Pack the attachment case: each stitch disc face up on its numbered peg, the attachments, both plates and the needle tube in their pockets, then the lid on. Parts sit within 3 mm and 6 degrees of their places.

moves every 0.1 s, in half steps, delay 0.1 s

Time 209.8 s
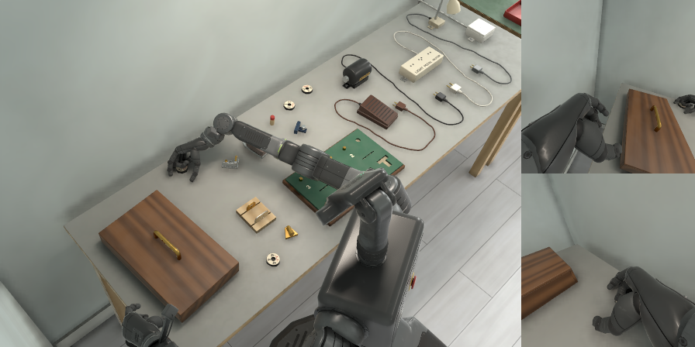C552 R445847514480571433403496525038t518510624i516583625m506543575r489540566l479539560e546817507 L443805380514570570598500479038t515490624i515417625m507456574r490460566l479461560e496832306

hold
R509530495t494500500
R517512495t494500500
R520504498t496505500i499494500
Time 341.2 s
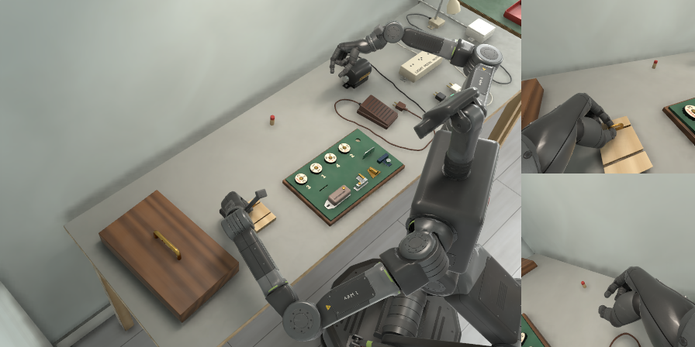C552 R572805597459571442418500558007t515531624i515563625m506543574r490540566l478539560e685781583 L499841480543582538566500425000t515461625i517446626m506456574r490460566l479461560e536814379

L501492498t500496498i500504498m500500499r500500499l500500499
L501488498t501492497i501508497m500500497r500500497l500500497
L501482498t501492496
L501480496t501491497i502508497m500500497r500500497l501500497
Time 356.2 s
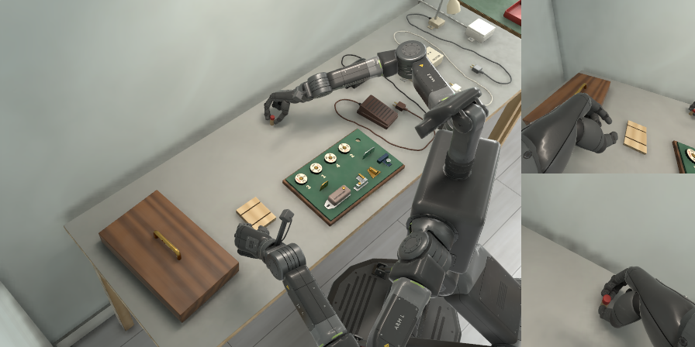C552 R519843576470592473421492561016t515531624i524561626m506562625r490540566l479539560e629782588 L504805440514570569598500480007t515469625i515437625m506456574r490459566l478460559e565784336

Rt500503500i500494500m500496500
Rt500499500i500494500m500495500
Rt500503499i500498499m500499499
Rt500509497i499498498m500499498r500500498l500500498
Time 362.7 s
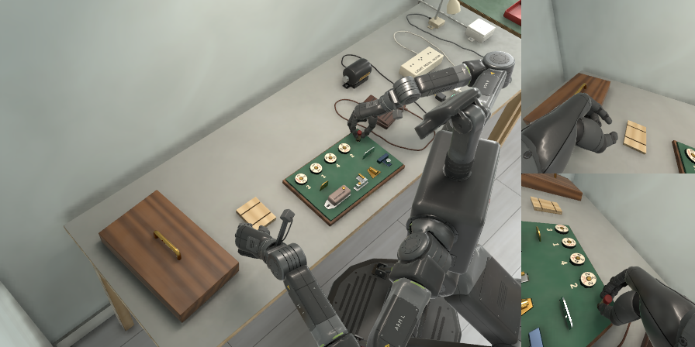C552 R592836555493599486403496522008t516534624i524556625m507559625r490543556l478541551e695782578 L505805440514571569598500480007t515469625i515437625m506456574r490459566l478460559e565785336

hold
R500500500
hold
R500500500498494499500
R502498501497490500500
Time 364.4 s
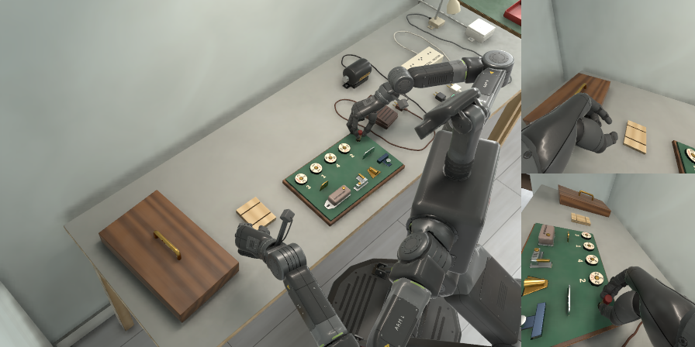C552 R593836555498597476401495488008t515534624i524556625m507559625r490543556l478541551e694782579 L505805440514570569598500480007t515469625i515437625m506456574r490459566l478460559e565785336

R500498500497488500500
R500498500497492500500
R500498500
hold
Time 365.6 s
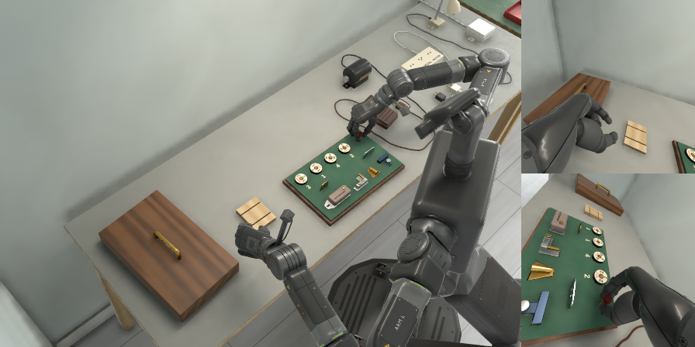C552 R593836553500600496403499477008t515534624i524556625m507559625r490543556l478541551e691781580 L505805440514570569598500480007t515469625i515437625m506456574r490459566l478460559e565785336

R500506497
R499504494
R499500494494500501500
R501502498490500500500
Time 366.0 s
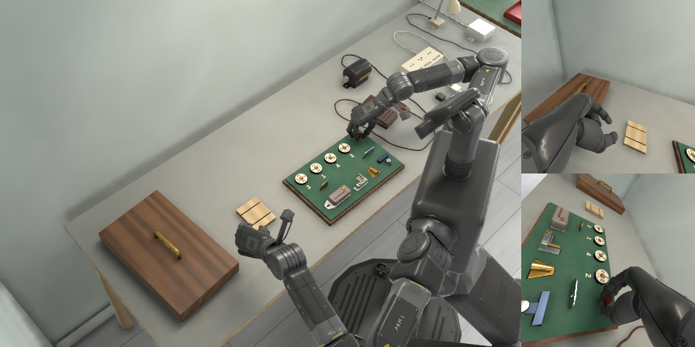C552 R593837553500600498403500477008t515534624i524556625m507559625r490543556l478541551e691781581 L505805440514571569598500480007t515469625i515437625m506456574r490459566l478460559e565785336

R501502506482500500500
R501504511472500500500
R500504516469500500500t501507498i500498500m499496498
R500504513473500501500
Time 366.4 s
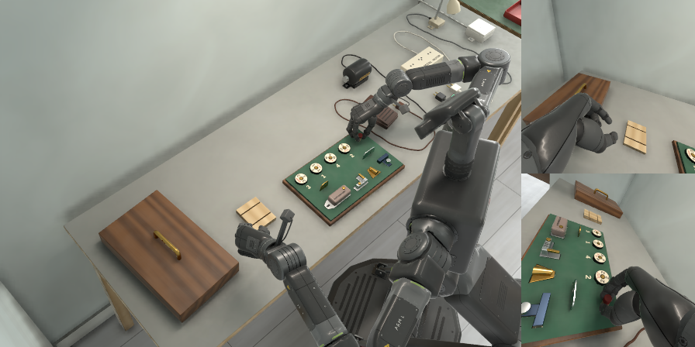C552 R593838553500599483403496477008t515534624i524556625m507559625r490543556l478541551e692781580 L505805440514570569598500480007t515469625i515437625m506456574r490459566l478460559e565785336

R499502507
Ri499498499
hold
hold
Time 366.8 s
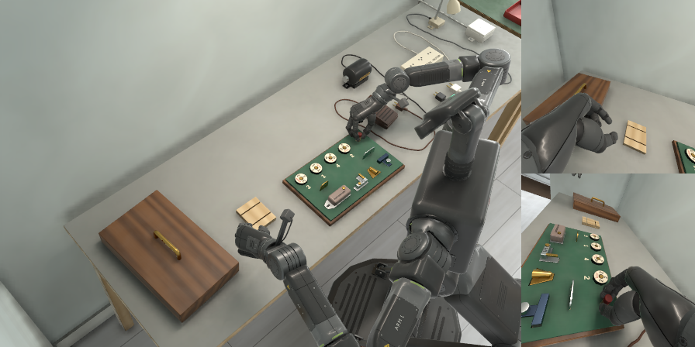C552 R593838554499597475403493478008t516534624i524556626m506559625r490543556l478541551e692781580 L505805440514571569598500480007t515469625i515437625m506456574r490459566l478460559e565785336

hold
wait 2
R501500498
hold
hold
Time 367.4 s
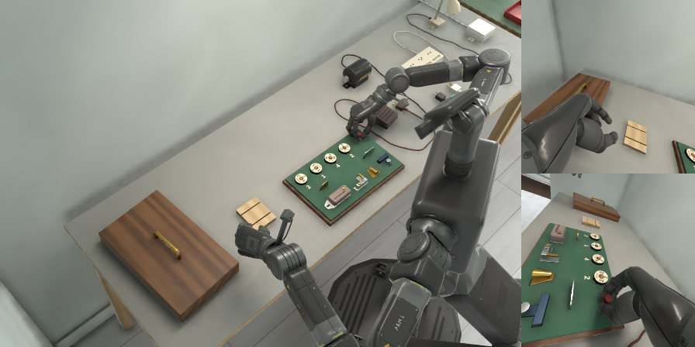C552 R593839554499597475403493477008t516534624i524557626m506559625r490543556l478541551e692781580 L505805440514571569598500480007t515469625i515437625m506456574r490459566l478460559e565785336

hold
R500500500
R500502500t499505498m500497498
Rt500502500i500499500m500499500
Rt500499500i500501500m500501500
Rt500499500i500502500m500501500
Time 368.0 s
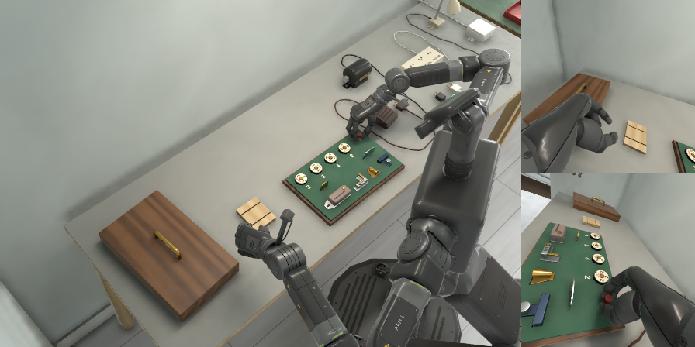C552 R593839554499597475403493477009t516534624i524557626m506559625r490543556l478541551e692781580 L505805440514571569598500480007t515469625i515437625m506456574r490459566l478460559e565785336

Rt500498500i500502500m500502500
Rt500498500i500503500m500502500
Rt500494500i500507500m500506500r500499501l500499501
Rt500495500i500508500m500505500r500499502l501497503
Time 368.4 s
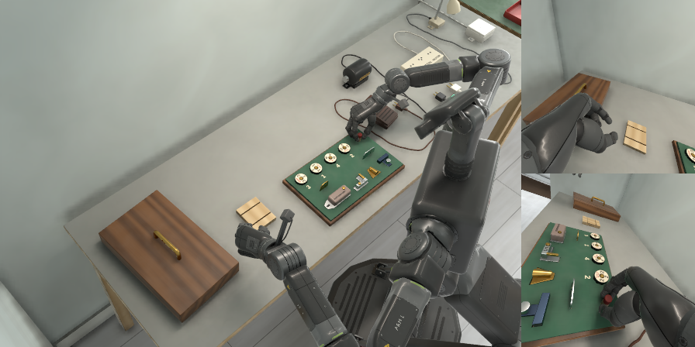C552 R593839554499597475403493477013t516532624i524559626m506562625r490543556l478541551e692781580 L505805440514571569598500480007t515469625i515437625m506456574r490459566l478460559e565785336

R500500500r500498506l500499504
Rr500499504l500499503
Rr500497504l501500505
Rr500498503
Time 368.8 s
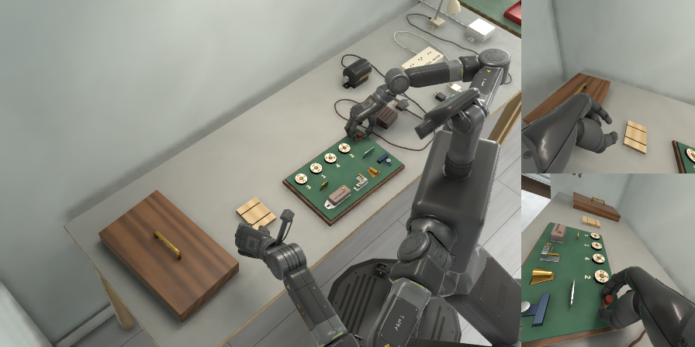C552 R593839554499597475403493477024t515527624i524567626m506566625r490541561l478540555e692781580 L505805440514571569598500480007t515469625i515437625m506456574r490459566l478460559e565785336

Rm501500500r500499503l501500504
hold
Rr500501501l500500501
Rr500501501
Rr500501501
hold
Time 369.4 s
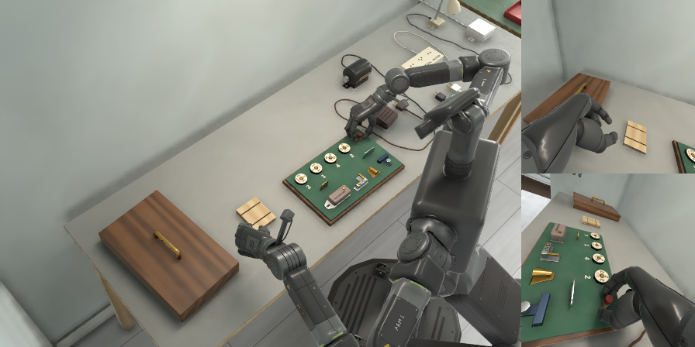C552 R593839554499597475403493477025t515527624i524567626m507566625r490540565l479539559e692781580 L505805440514571569598500480007t515469625i515437625m506456574r490459566l478460559e565785336

Rr500500501 Lt500502500i500498501m500500501
Lt499510502i500487503m500499512r500500503l501501501
Lt499525502i501473502m499491532r499499525l502504513
Lt500534499i503470499m498462546r497474551l499491538
Lt501532496i504472496m498441536r495448550l493460546
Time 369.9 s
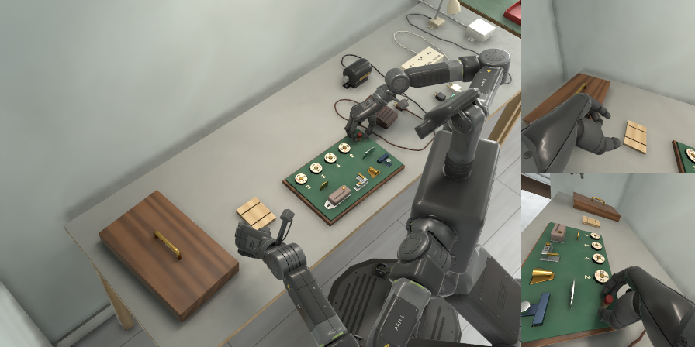C552 R593839554499597475403493477025t515527624i524567626m507566625r490540566l479539559e692781580 L505805440514571569598500480036t514486627i516417628m505453598r490461583l480464568e565785336

Li504482496m499449516r498438527l492433526
Li503491498m500474502r500459505l493446504
Lm500491499r502483498l500476495
Lm500497500r501494499l500493496
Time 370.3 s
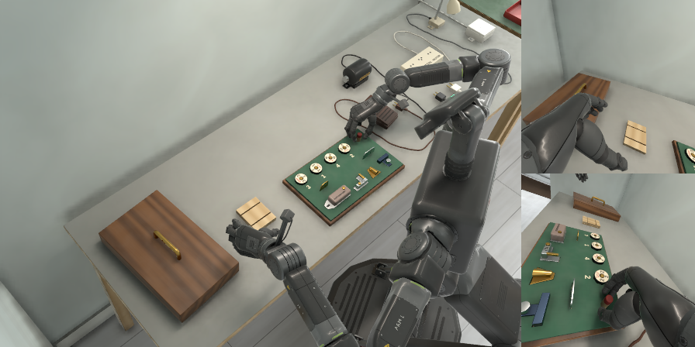C552 R593839554499597475403493477025t515527624i524567626m507566625r490540566l479539559e692781580 L505805440514570569598500480096t515511623i521394624m504396625r487397623l471400605e565785336

hold
hold
R500482500 L493486499500496500500t500490502i500503501m500504500r500503500l500501501
R500462500e504508498 L486476499497492500500t500485502i500509501m500510500r500509500l501506503
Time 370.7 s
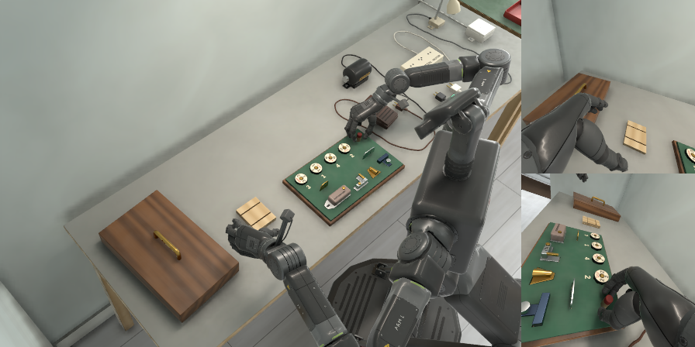C552 R593839554499597475403493477025t515527624i524567626m507566625r490540566l479539559e692781580 L505805440514571569598500480096t515511623i521395625m504394625r488394622l472396602e565785336

R499438502498500499500e505510497 L474478500492486501500t500483501i500512500m500513500r500511500l501508504
R497420503497502500500 L464488499486480501500t500488500i500511499m500513500r500511500
R494404513496506499500 L450494501482474500500t500489500i500510500m500512501r500511500l500505502
R489394522493512496500 L442494499479470501500t500487500i500512500m500512500r500511500l500508503e441534550
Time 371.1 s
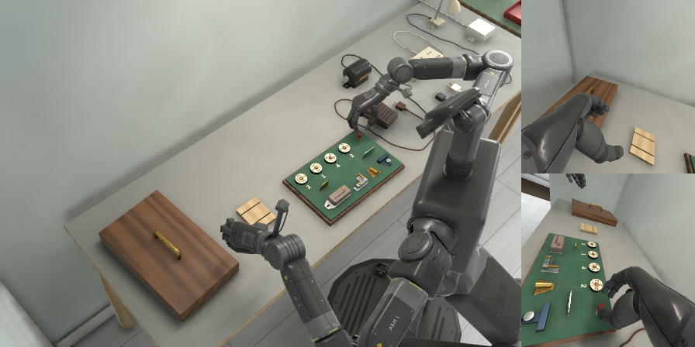C552 R593826555499596474403493478025t515527624i524567626m507566625r490540566l479539559e694782579 L499802440506575566600500491068t515493624i521410625m504409625r488407622l472404606e560789340

R480396538487520494500 L436496499479468501500t500486500i500513500m500512500r500511500l500512503
R474408551481528495500 L436496499477466499500i500512500m500512500r500511500l500515502
R472434560480532496500 L438498501478466498500t500498500i500507500m500511500r500512500l500513500
R472456562478534498500 L438498501480468496500t500499500i500505500m500505500r500505500l500510500
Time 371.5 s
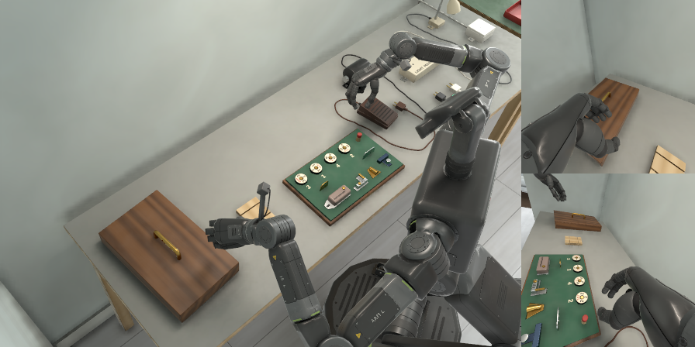C552 R590808561498594466401494492025t515527624i524567626m507566625r490540566l479539559e690781581 L487801439494583555599500511041t515479624i521423625m504423625r488420622l472417609e548795351

R471476564478534498500 L439498499478468495500i500502500m500500499r500505500l500504500
R472488562477534499500 L437498498479468494500t500489498i500506499m500502499l500503500
R472496562479534501500 L436498499479466494500t499500500i500501500m500501500l500501500
R473498561477534502500 L436498499479466491500t500493498i500505499m500504500
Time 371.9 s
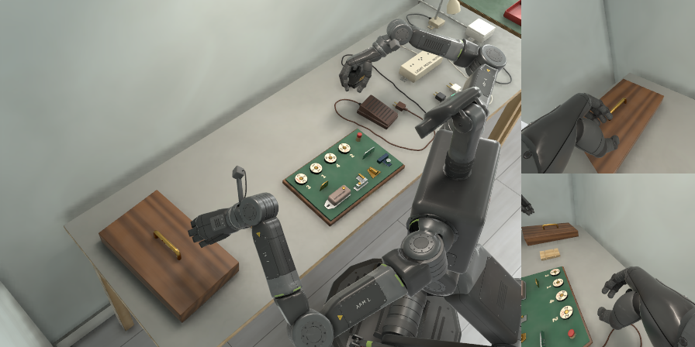C552 R583801574489588453401496516025t515527624i524567626m507566625r490540566l479539559e687780582 L474801439486590541594499533033t515476624i521429625m504428625r488428622l472426609e537796366

R475500559479534504500 L438498501479468491500t500504501i500499501m500501501
R475500559481534505500 L436500499482468490500
R476500555482532506500 L436508496483468489500m500499500
R478502549482530506500 L436518496483468489500
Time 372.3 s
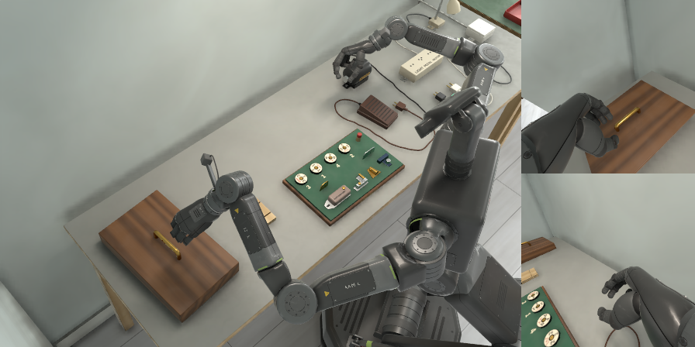C552 R577801588473578444409499542025t515527624i524567626m507566625r490540566l479539559e686780583 L459802438486596523582499557031t515476624i521430626m504430626r488428622l472427609e529791382

R484506541485526506500 L443536497483472489500
R486510533489520507500 L453550498488476490500
R492516519493512505500 L467556496492482494500
R496516507497508503500 L481552495497490497500e498508522
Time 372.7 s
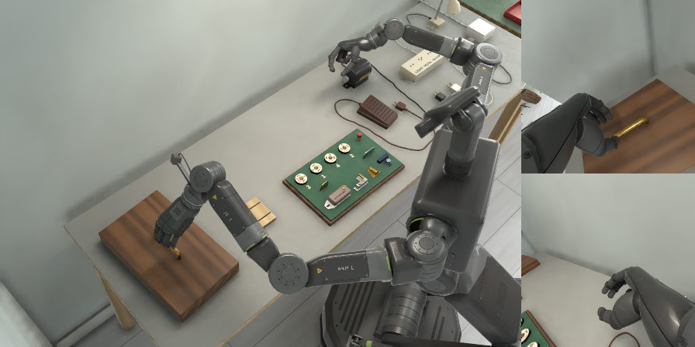C552 R572803596461571442417500556025t515527624i524567626m507566625r490540566l479539559e685780584 L448810438491599510570499571032t515477625i521430626m504430625r488428622l472427609e525788398

R500510500 L491542495498496499500
L498526496
L501514498
hold
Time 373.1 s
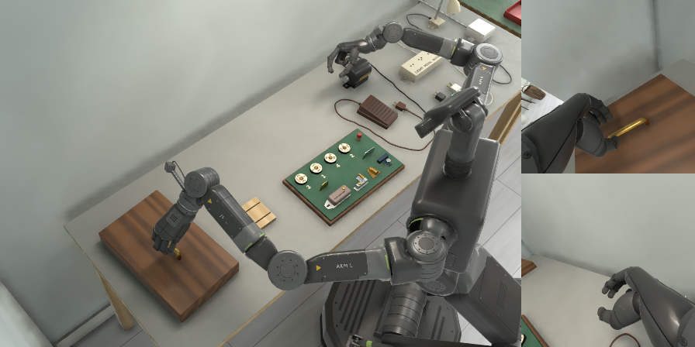C552 R572805597458570442419500558025t515527624i524567626m507566625r490540566l479539559e685780583 L446817438492599509568499573032t515477625i521430626m504430625r488428622l472427609e525790401

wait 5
R501494496
hold
hold
hold
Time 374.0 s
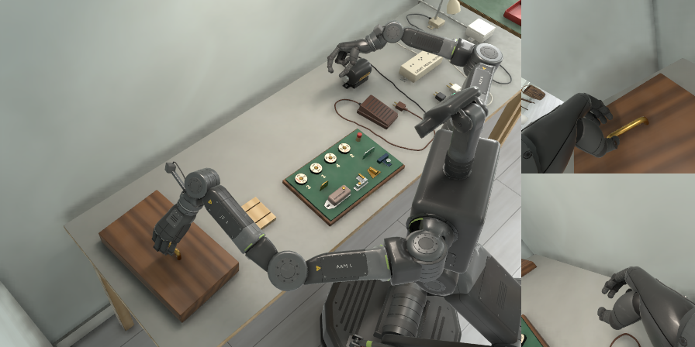C552 R572805597459570442419500558025t515527624i524567626m507566625r490540566l479539559e685780583 L446818438491599509568499573032t515477625i521430626m504430625r488428622l472427609e525790400

L496506502500504500500
L491514508499508502500
L486528514499514502500
L485534516500516500500
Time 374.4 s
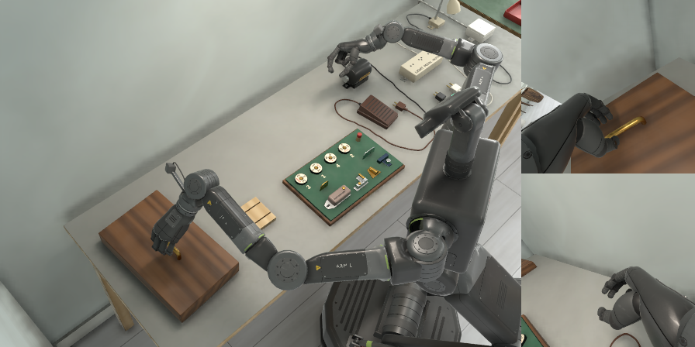C552 R572805597459570442419500558025t515527624i524567626m507566625r490540566l479539559e685780583 L445819439491599509570500571032t515477625i521430626m504430625r488428622l472427609e525791401

L486540511500514500500
L489538507500512500500
L495532503
L497520500
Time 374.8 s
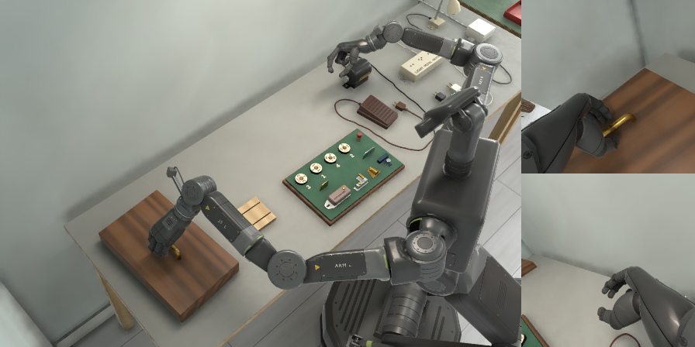C552 R572805597459570442419500558025t515527624i524567626m507566625r490540566l479539559e685780583 L442828442493599509577500563032t515477625i521430626m504430625r488428622l472427609e525794403

L500510500
L501502498
hold
Lt500496500i500505500m500502500r500504500l500503500
Lt500494500i500507500m500505500r500506500l500505500
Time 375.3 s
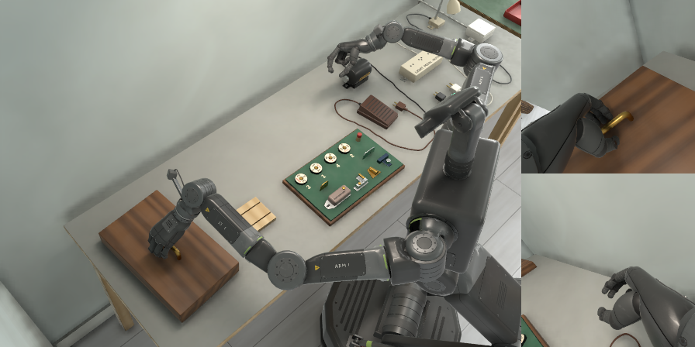C552 R572805597459570442419500558025t515527624i524567626m507566625r490540566l479539559e685780583 L442830442493599509578500563032t515477625i521430626m504430625r488428622l472427609e525795403

Li500507499r500506500l500505500
Lt500495500i500507499m500505500r500506500l500505500
Lt500495500i500506500m500505500r500506500l500505500
Lm500505500r500506500l500506500
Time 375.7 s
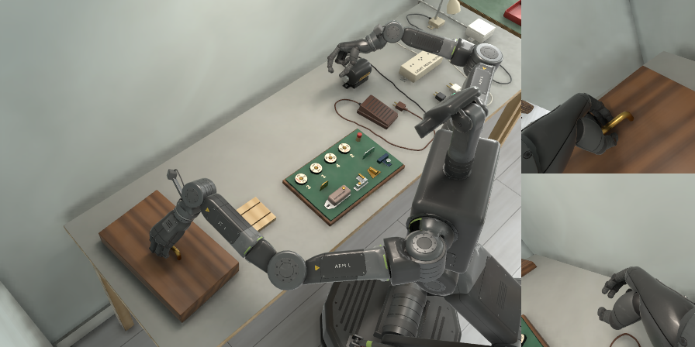C552 R572805597459570442419500558025t515527624i524567626m507566625r490540566l479539559e685780583 L442830442493599509577500563020t515471625i521438625m504435625r488435622l472433609e525795403

Lt500495500i500505500m500505500r500506499l500506500
Lt500495500i500506500m500505500r500506499l500506500
Lt500495500i500506500m500505500r500506500l501506500
Lt500495500i500501499m500505500l501506500
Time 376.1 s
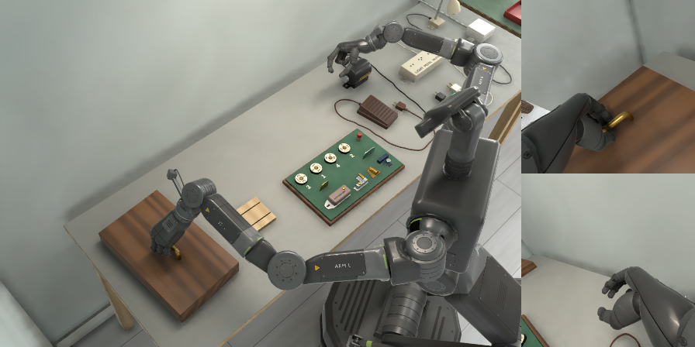C552 R572805597459570442419500558025t515527624i524567626m507566625r490540566l479539559e685780583 L442830442493599509577500563008t515465625i521443626m504441625r488443621l472440609e525795403

Lt500500499m500505500r500504500l500505500
Lm500505500
Lt501485495i499510497m500502498r500504500l500504500
Lt503472489i499517494m501504497
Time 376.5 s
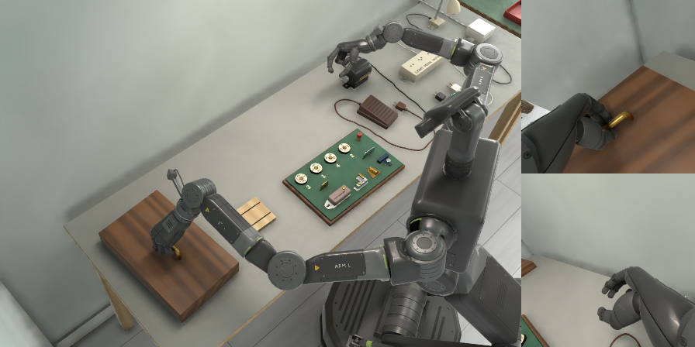C552 R572805597459570442419500558025t515527624i524567626m507566625r490540566l479539559e685780583 L442830442493599509577500563004t515464624i521443625m504447625r488449622l472446610e525795403

Lt504464482i499522491m501506496l501503499
Li498522490m501506496l502504498
Lt503468483i499523490r501506497
Lt503471484i499524488m500505497r501505498
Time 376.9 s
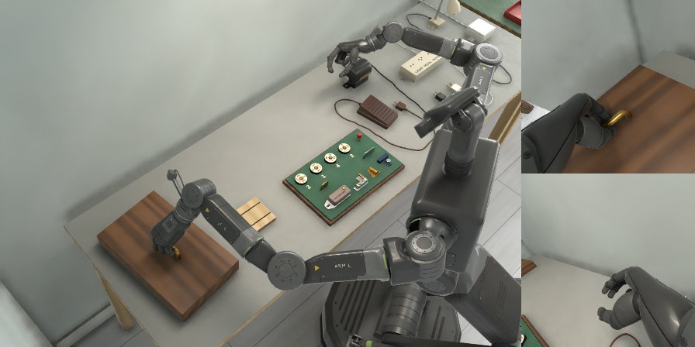C552 R572805597459570442419500558025t515527624i524567626m507566625r490540566l479539559e685780583 L442831442493599509578500563000t516457623i520444626m505450623r488451622l472448609e526795403

Li498525488m500504498
Lt502470484r500501499
hold
hold
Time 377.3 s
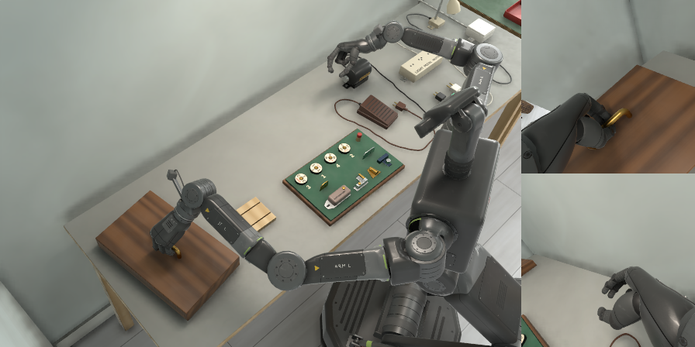C552 R572805597459570442419500558025t515527624i524567626m507566625r490540566l479539559e685780583 L442831442493599509577500563000t517457623i521445626m505451622r488454621l473449609e526795403

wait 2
L501492498t501471484m500502499r501502499
hold
L503492497
L503494497
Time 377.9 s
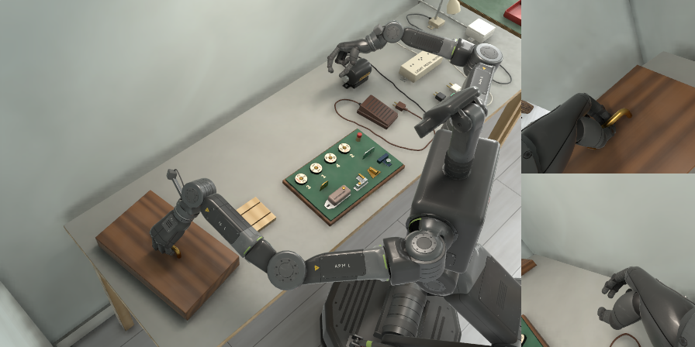C552 R572805597459570442419500558025t515527624i524567626m507566625r490540566l479539559e685780583 L441830442492599509577500563000t517457623i521445626m505451623r488453620l473449609e525795403

hold
hold
L501480498t500471484r500501499
L503462500
L509438502502502501500
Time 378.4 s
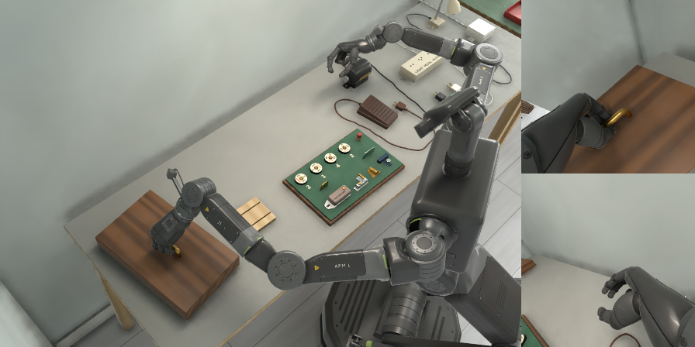C552 R572805597459570442419500558025t515527624i524567626m507566625r490540566l479539559e685780583 L441828442493599509577500563000t517457623i521445626m505451623r488453620l472449609e525795403

L518424507502506501500
L534420515500512500500e497470485
L554430526498518499500t500471485i498525488m500501500r500501500e501480477
L569448536500524500500e503494471
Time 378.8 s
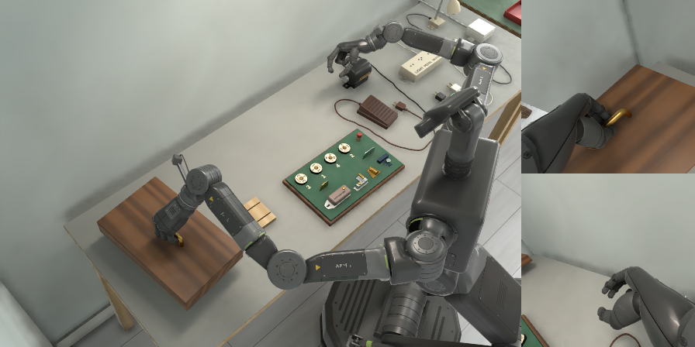C552 R572805597459570442419500558025t515527624i524567626m507566625r490540566l479539559e685780583 L446815445493599510581500559000t517457623i521445626m505451623r488453620l472449609e525790401

L577464542500528500500e504504473
L583480544500528500500e503510477
L586488547498530499500e504514483
L584496546500530497500e505514488
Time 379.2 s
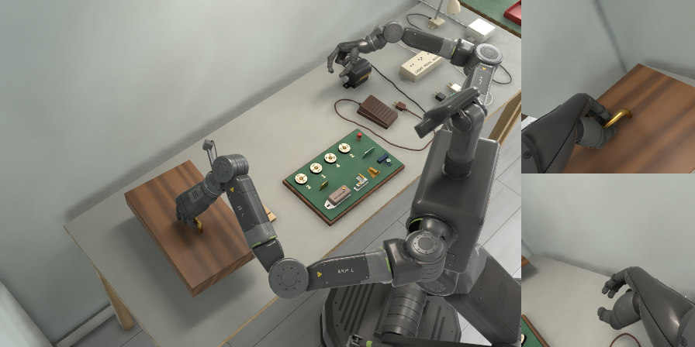C552 R572805597459570442419500558025t515527624i524567626m507566625r490540566l479539559e685780583 L460808452493599511590501545000t517458623i521446626m505450623r488453621l472449609e525790396

L584496546501530498500e504514493
L587498545501528498500e504514495
L586498547501528498500e502512501
L586496547501530498500
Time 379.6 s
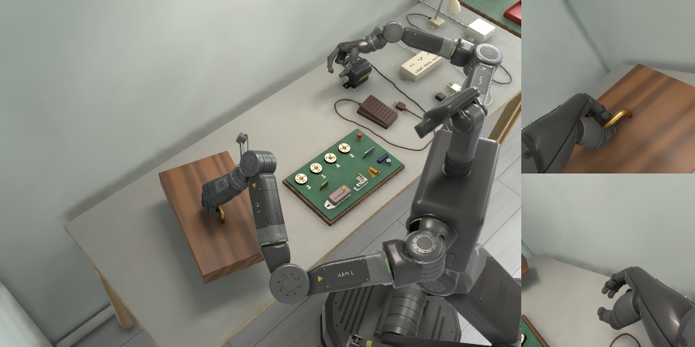C552 R572805597459570442419500558025t515527624i524567626m507566625r490540566l479539559e685780583 L479808463496599512597501523000t517458623i521446626m505450623r488453621l472449609e526793394

L583498547498530499500t499471485r500502499l502503499e498498506
L586496547498530499500e496486507
L584494546501530498500e495476506
L584496546501530498500m499500500e495476509
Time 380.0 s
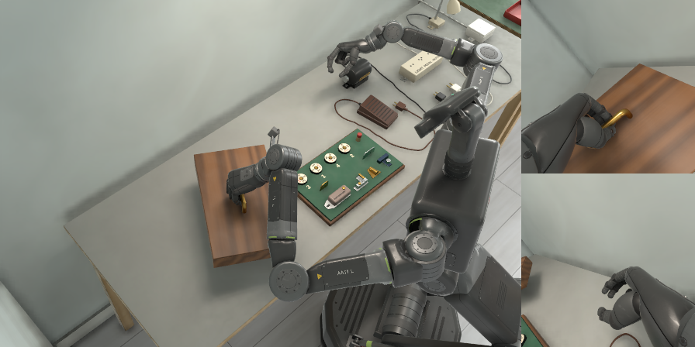C552 R572805597459570442419500558025t515527624i524567626m507566625r490540566l479539559e685780583 L497809473499599512600501502000t516458623i521446626m505450623r488453621l472448609e526793395

L583496547501530498500e495480519
L584496548500530500500e494472523
L584496546500530500500e494478529
L583494544500528500500e495488537
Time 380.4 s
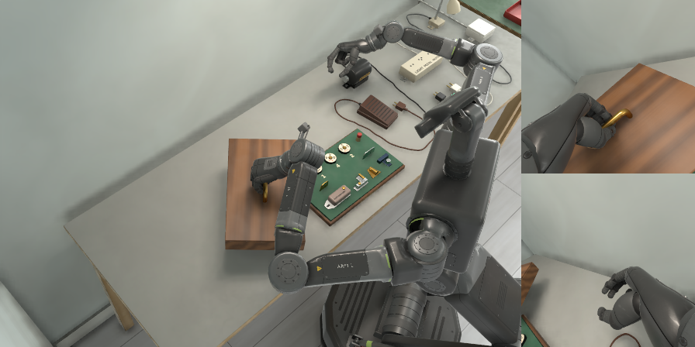C552 R572805597459570442419500558025t515527624i524567626m507566625r490540566l479539559e685780583 L514809483501599512598501481000t516458623i521446626m504450623r488453621l472448609e525788398

L584496546501528498500e497496544
L584496546501530498500
L584494546500530500500
L584494546500530500500e498474550
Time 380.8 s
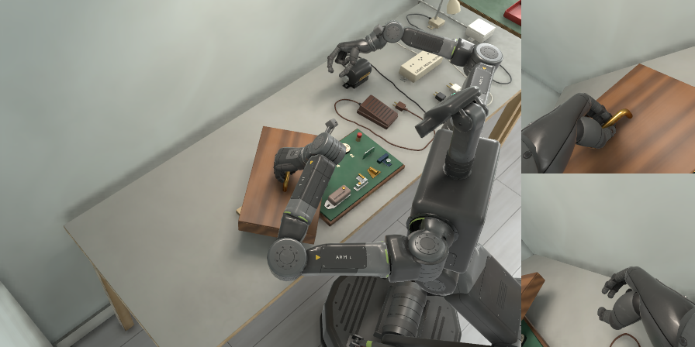C552 R572805597459570442419500558025t515527624i524567626m507566625r490540566l479539559e685780583 L529809491504599512593501464000t516458623i521446626m504450623r488453621l472448609e524787406

L583496547500530500500e499468551
L584496546500530500500t499471485i497525487m501499501e503478557
L584496546501528498500e508492563
L584494546501528498500t498471485m501504497
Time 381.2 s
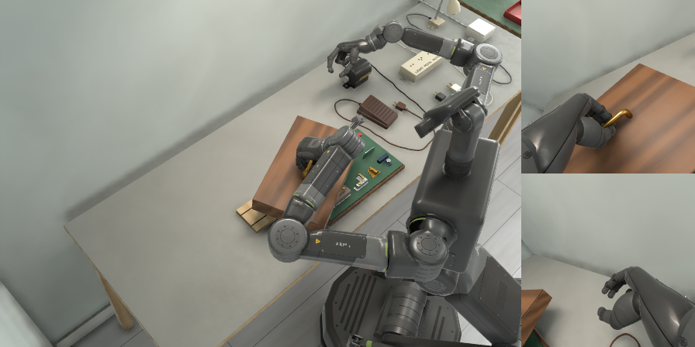C552 R572805597459570442419500558025t515527624i524567626m507566625r490540566l479539559e685780583 L548809502506599510582501443000t516458623i522446625m504450624r488453621l472448609e524783417

L583494547500528500500e514478565
L584496546500530500500e515466561
L583498544500530500500e519472562
L580506542500528500500e519490559
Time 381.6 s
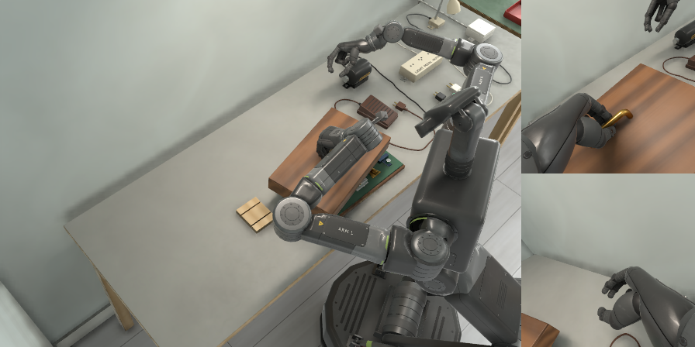C552 R572805597459570442419500558025t515527624i524567626m507566625r490540566l479539559e685780583 L565809512508599508569500427000t516458623i522447625m505451622r488453621l472448609e527779430

L572514541501526498500
L554528529501518498500
L533534517501512498500
L515530504
